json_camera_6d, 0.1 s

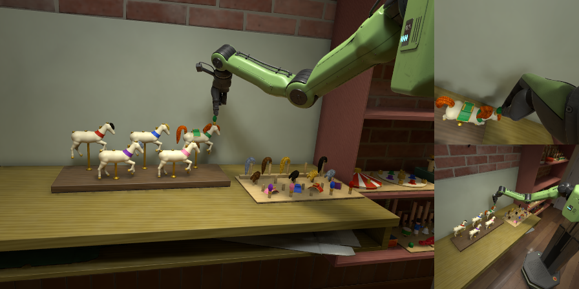R -5 -123 1155, -6 97 25, -1 -25 97, 0, tips 13 40 124, 17 49 125, 7 44 69, -10 41 61. Base. Camera 412, 7 -97 -25
{"arm": {"position": [-0.005, -0.123, 1.155], "rotation": [-0.998, -0.060, -0.023, -0.007, -0.255, 0.967], "gripper": 0.000, "thumb": [0.013, 0.040, 0.124], "index": [0.017, 0.049, 0.125], "middle": [0.007, 0.044, 0.069], "ring": [-0.010, 0.041, 0.061]}, "base": [0.000, 0.000, 0.000]}

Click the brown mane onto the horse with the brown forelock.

{"arm": {"position": [-0.002, -0.134, 1.152], "rotation": [-0.998, -0.053, -0.021, -0.007, -0.259, 0.966], "gripper": 0.000, "thumb": [0.015, 0.042, 0.123], "index": [0.017, 0.050, 0.125], "middle": [0.006, 0.044, 0.069], "ring": [-0.010, 0.040, 0.061]}, "base": [0.000, 0.000, 0.000]}
